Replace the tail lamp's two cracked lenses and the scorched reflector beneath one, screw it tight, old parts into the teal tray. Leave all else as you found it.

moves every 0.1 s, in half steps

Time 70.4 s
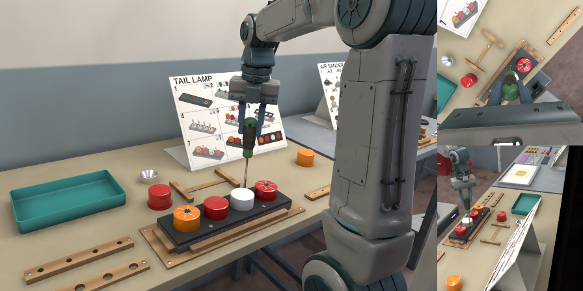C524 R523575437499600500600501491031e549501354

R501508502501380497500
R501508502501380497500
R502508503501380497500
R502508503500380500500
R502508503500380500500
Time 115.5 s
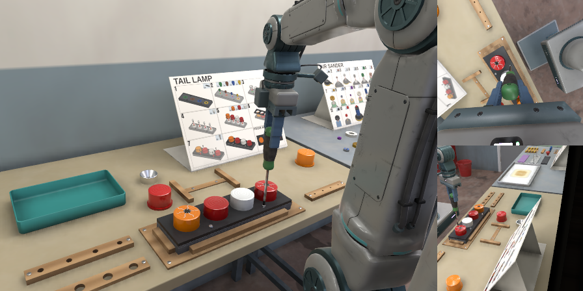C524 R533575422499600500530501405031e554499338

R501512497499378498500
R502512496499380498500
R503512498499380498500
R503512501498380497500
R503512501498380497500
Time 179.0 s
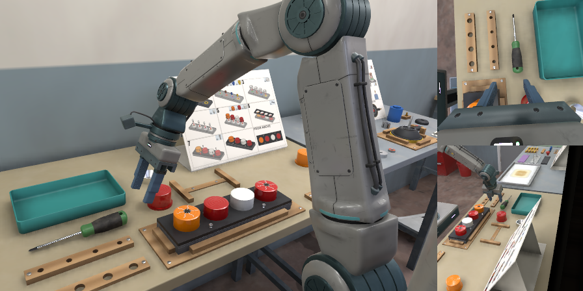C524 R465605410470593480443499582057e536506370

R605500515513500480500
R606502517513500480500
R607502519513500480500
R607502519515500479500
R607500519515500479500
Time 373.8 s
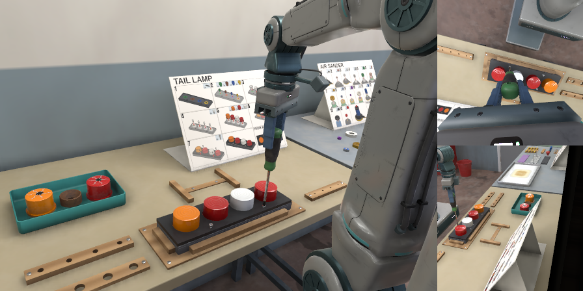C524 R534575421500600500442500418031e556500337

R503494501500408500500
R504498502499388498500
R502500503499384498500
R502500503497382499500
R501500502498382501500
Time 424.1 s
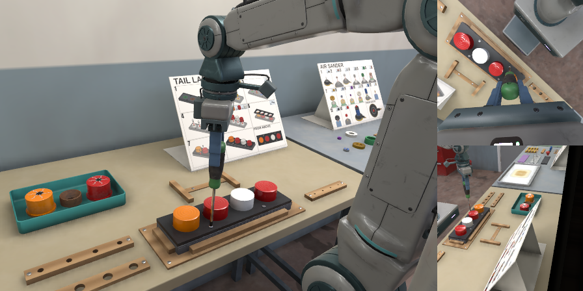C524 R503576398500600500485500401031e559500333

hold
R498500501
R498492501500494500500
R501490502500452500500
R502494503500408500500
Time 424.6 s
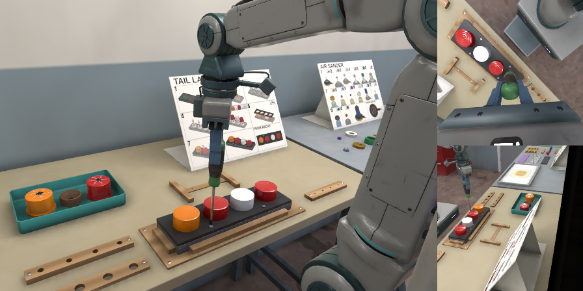C524 R503575398500600500500500400031e559500333

R502498503499388498500
R499500503499382498500
R499500503500382500500
R500500504500382500500
R499500503499382498500
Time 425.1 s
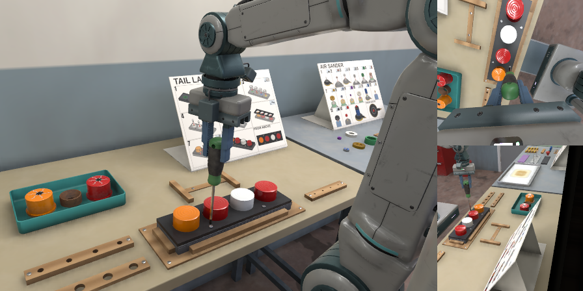C524 R503574399500600500588500453031e561500334

R498500504499382498500
R497500502500382500500
R497500502500384500500
R497500499502384499500
R496500500501382497500
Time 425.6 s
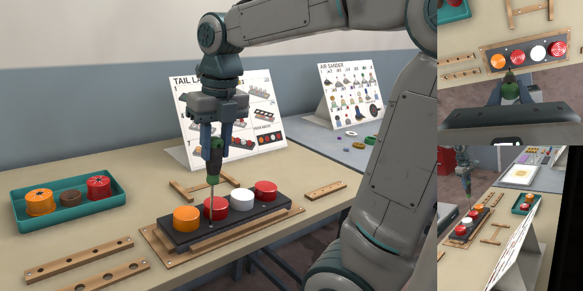C524 R502575400500600500582500557031e562500336

R497500499499382498500
R497500499499382498500
R498500497500382500500
R498498497500382500500
R498500497500382500500
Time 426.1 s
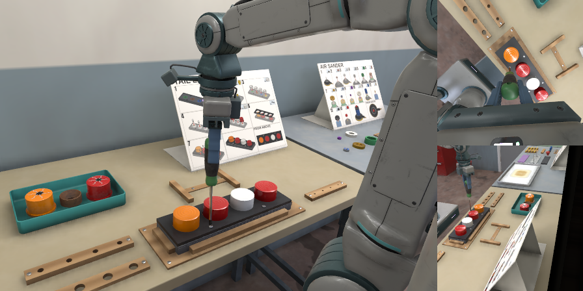C524 R501575399500600500496500600031e563500338

R500500496500382500500
R501500494500384500500e514502510
R502500496502384499500
R501500497502382499500
R502502499499390498500
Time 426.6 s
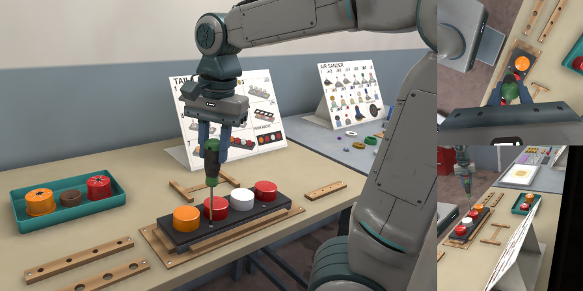C524 R502575398500600500405500532031e566500340

R502510499499432498500
R500516500500484500500
R499514498500544500500
R498512501498592501500
R498512504498614501500
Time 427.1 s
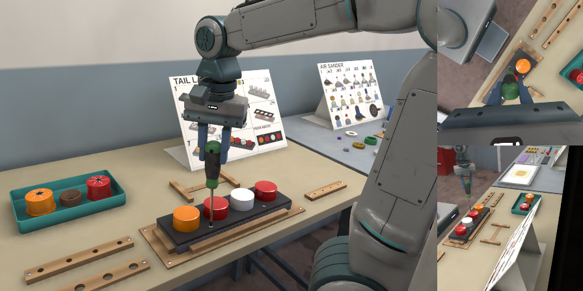C524 R502576398500600501406500535031e565500340

R498512504498618501500
R499512503498620501500
R499512503499620503500
R500512500499618503500
R500512500499618503500
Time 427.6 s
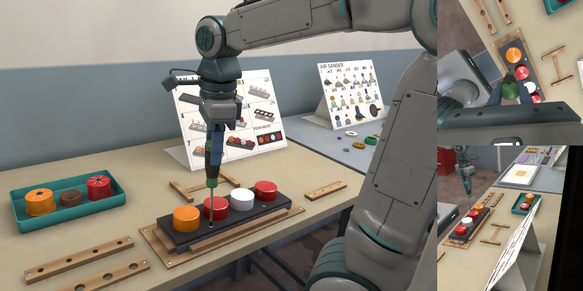C524 R502576399500600501477499597031e563500338

R500512500499620503500
R499512503499620503500
R499512503498620504500
R502512503499620503500
R503512501499620503500
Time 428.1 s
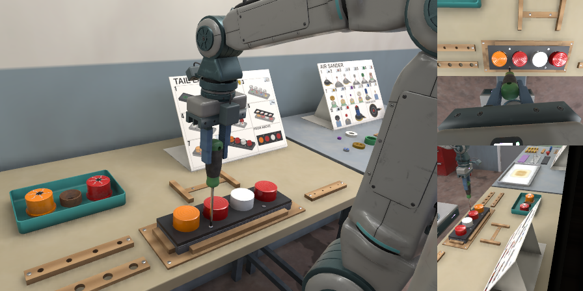C524 R502576400500600501583499556031e561500336

R503512501499612503500
R501512502499572503500
hold
R498512501500510500500
R498512501500506500500
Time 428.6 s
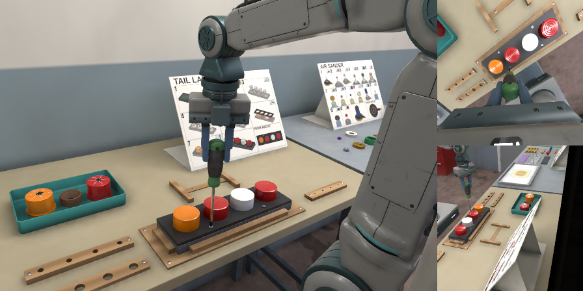C524 R503576400500600500600500509031e560500336

hold
R498512501500508500500
R500512500501536502500
R500512500501566502500
R500512500501580502500
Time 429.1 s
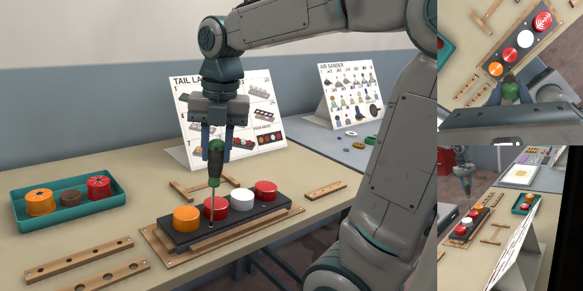C524 R503576399500600501599500485031e560500335

R500512500501578502500
R500512500501552502500
hold
hold
hold
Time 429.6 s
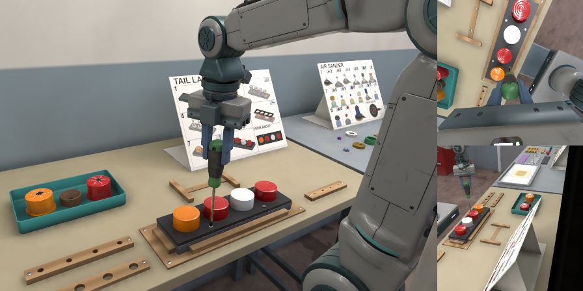C524 R503576399500600501588500453031e560500334

R499510503498494501500
R499506503498482501500
R498496501500484500500
R499482498
R500464500
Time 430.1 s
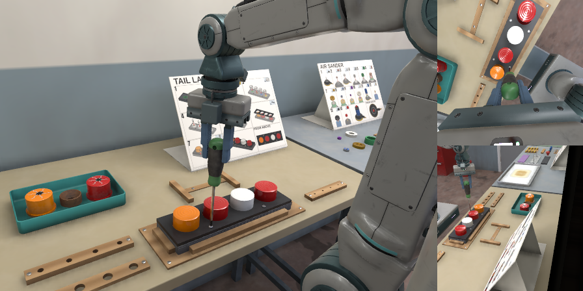C524 R503575399500600500592500461031e560500334

R500454500e510500501
R500450500
R500454500
R501472502
hold
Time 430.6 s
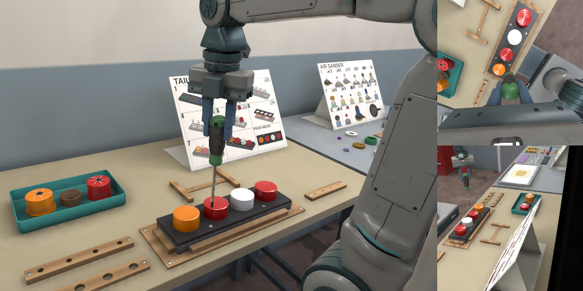C524 R503563399500600501592500461031e562500334

R500500500
hold
B501500500
B509500500
B524500501
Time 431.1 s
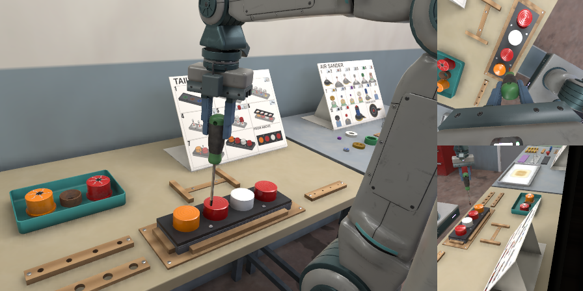C524 R502563401500600501592500461031e561500335

B539500502
B549500502
B551500502
B546500502
B535500502
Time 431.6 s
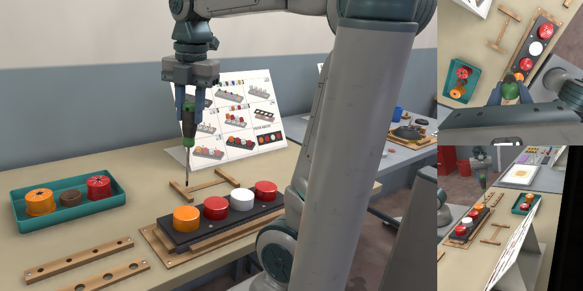C524 R487563422500600500592500462031e547500355

B519500502
hold
hold
hold
hold
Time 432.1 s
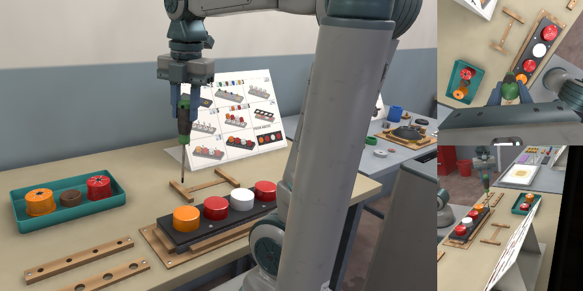C524 R485563423500600500593500462031e545500358

hold
R497500502
R480502517498506501500
R462502534495512503500
R444504550492516505500
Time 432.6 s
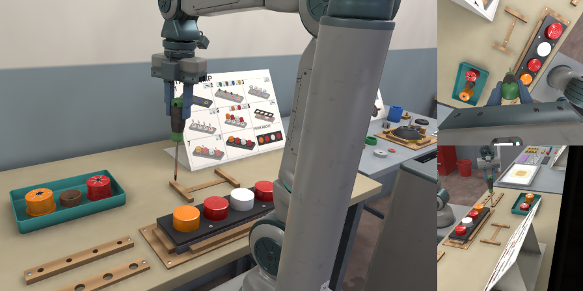C524 R480563428499600498590500457031e540500363

R434506559492518505500
R428506565492520505500
R424506566492522505500
R424506566491522508500
R425508568489522509500
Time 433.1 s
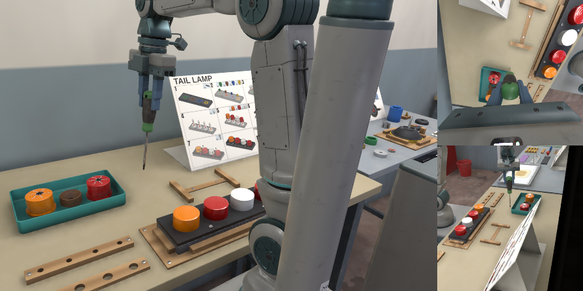C524 R460565446492599489580500440031e522502382

R425510565487520513500
R422514564485520517500
R422514564484522520500
R422514567482522521500
R422514567482522521500
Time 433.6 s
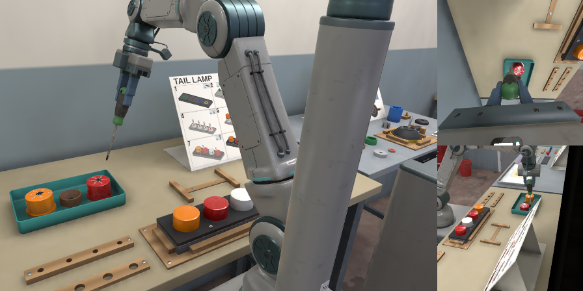C524 R439569464474594478566501425031e506513403

R426518562482520521500
R445538552484516520500
R468562539486512519500
R491576527489506516500
R507578515491502513500
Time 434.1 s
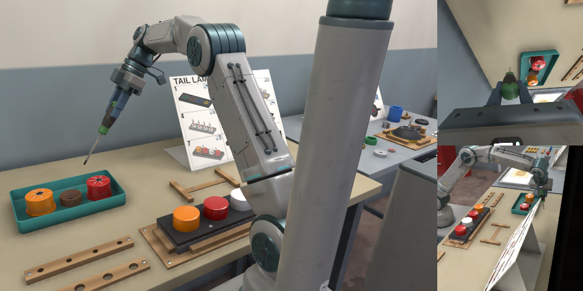C524 R429583475457585470558500418031e500524418

R512564507494500509500
R510550505496500505500
R513534509506500491500
R520524513516500480500
R524522515520500473500
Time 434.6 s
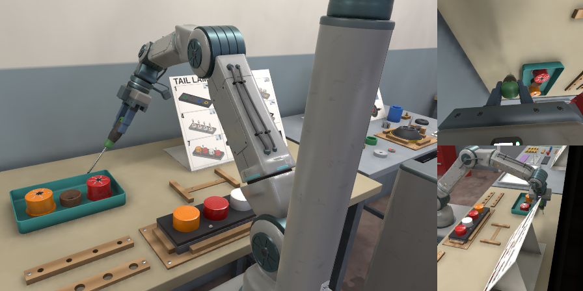C524 R433594478461588473558501418032e501526420

R523522514521500470500
R520522516521500470500
R520522516521500470500
R520524516521500470500
R520524513521500470500
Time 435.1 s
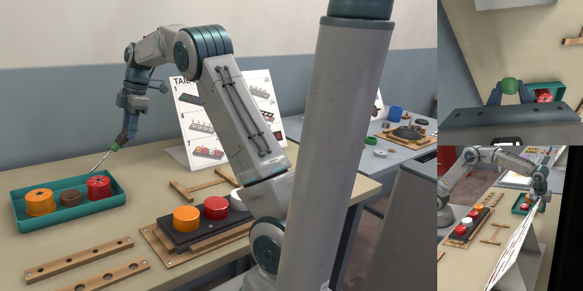C524 R439600482486599490558500418032e494526415

R518526512521500470500
R516526511521500470500
R516526511521500470500
R515526512522500471500
R514528510522500471500
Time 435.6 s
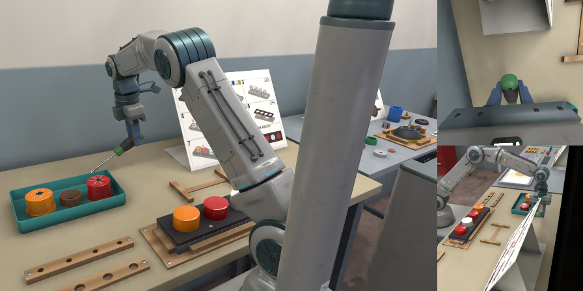C524 R443607485512599509558500418032e486528410

R513528509519500471500
R512524507519500474500
R510518508516500478500
R506510506510500486500
hold
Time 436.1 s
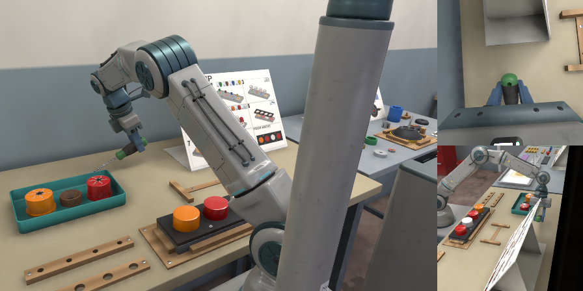C524 R445612487529593521558500419032e478532406

hold
hold
R504488514490500514500
R504476533478500529500
R499476560483500525500
R489492579493500512500
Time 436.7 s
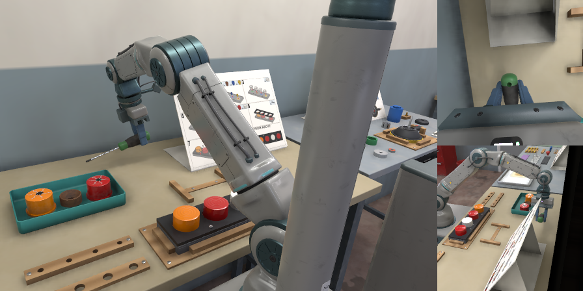C524 R446608494516598511558500418031e483533415

R481520577
R486540566
R490550544
R492548524
R497540509
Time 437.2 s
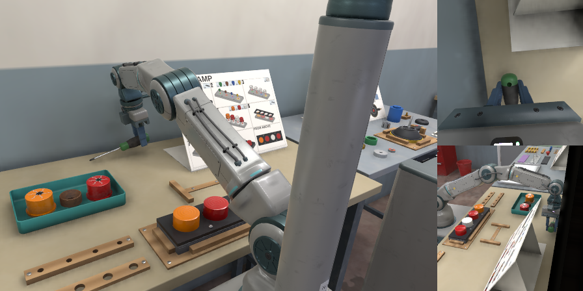C524 R442618509515598510558500418031e480551428

R500530504
R502522503
R501520502
R503512501
hold
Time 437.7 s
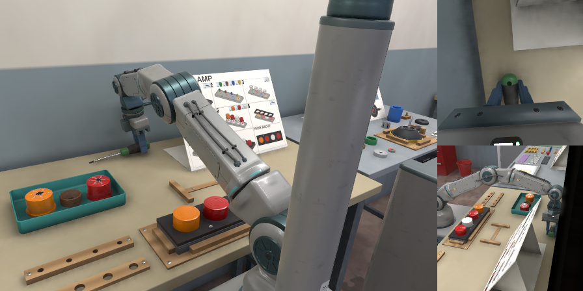C524 R442623509514599510558500418031e480553429

hold
hold
R501502502502500499520
R501500502
hold
hold
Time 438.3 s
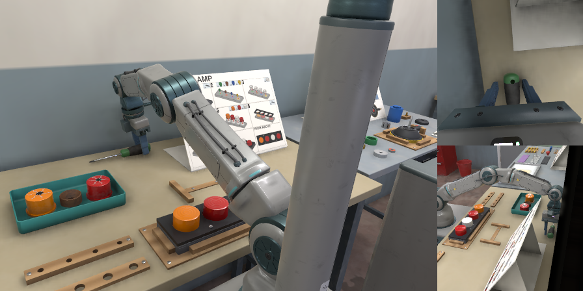C524 R442624509514598511558501418051e480552429

hold
hold
R501468497
R501434494
R505410482498500501500
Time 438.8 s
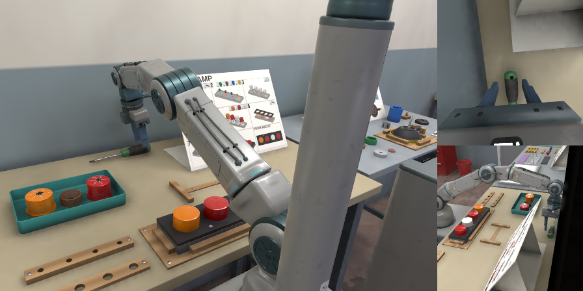C524 R442617509514598511558501418051e481550428

R510408472497500502500
R509406463495500503500
R511408457495500503500
R511412457498500504500
R512416452498500504500
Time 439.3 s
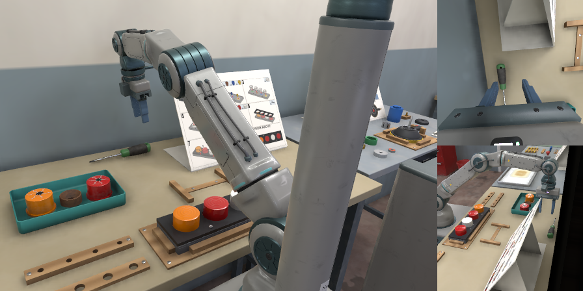C524 R445589498510599508558501418051e486536420

R517438434494500506500
R522466417493500507500
R525486406493500507500
R525496403494500509500
R524500411495500508500
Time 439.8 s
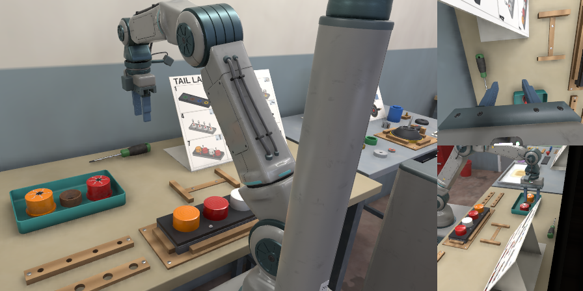C524 R451583475503600503558501418051e497517402

R520498420494500506500
R515500438493500504500
R511500457495500503500
R508500478
R502500492
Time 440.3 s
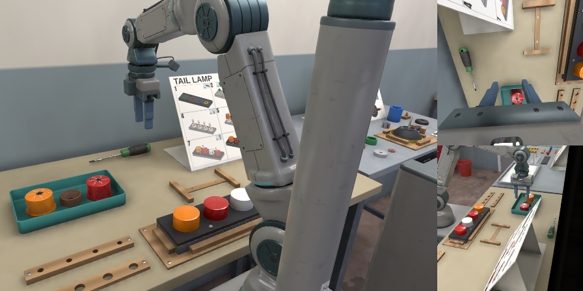C524 R454583462500600500558500418051e506509392

hold
hold
hold
hold
hold
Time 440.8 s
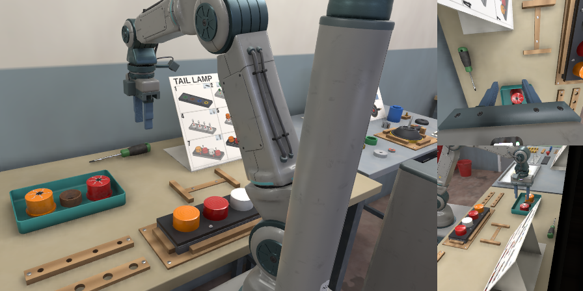C524 R454583462500600500558500418051e506509392

hold
hold
hold
hold
hold
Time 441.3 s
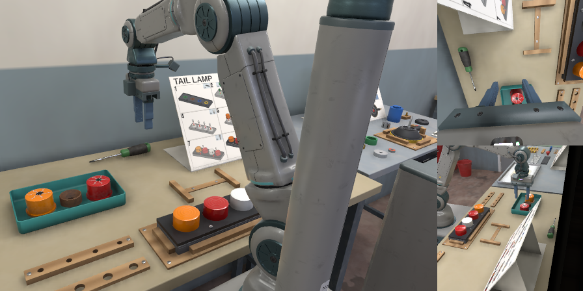C524 R454583462500600500558500418051e506509392

done
